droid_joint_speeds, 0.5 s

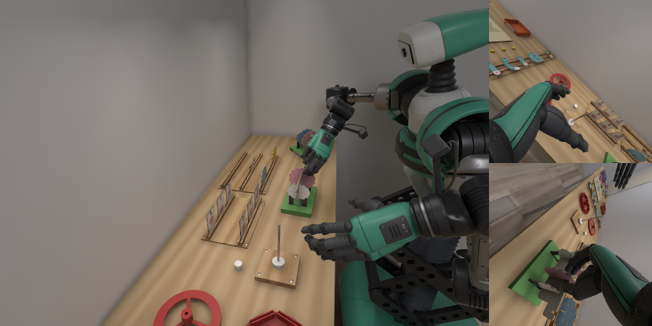R joints 91 36 -81 131 55 -68 1, 414 39 115, 49 -11 -87, 7 99 -9, 20, tips 14 29 124, 21 64 124, 4 64 125, -10 40 66, -21 39 60. L joints 5 27 69 132 76 -98 61, 366 444 236, 57 -69 -45, -69 -70 20, 96, tips 15 12 123, 21 -106 124, 4 -106 125, -13 -107 122, -28 -104 102. Torso joints 179. Base. Camera 414 872 561, 23 -86 -45, -97 -24 -4

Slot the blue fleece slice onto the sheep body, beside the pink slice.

[0.19, -0.22, 0.09, -0.11, -0.06, -0.47, 0.60, 0.79, 0.000, 0.000, 0.000, 0.000, 0.000, 0.000, 0.000, 0.002, 0.002, 0.000, 0.000, 0.000, 0.000, 0.000, 0.000, 0.00, 0.00, 0.00, 0.00, 0.00, 0.00, 0.00, 0.00, 0.000, 0.000, 0.000, 0.000, 0.000, 0.000, 0.000, 0.000, 0.000, 0.000, 0.000, 0.000, 0.000, 0.000, 0.000, 0.000, 0.000, 0.000, 0.000]
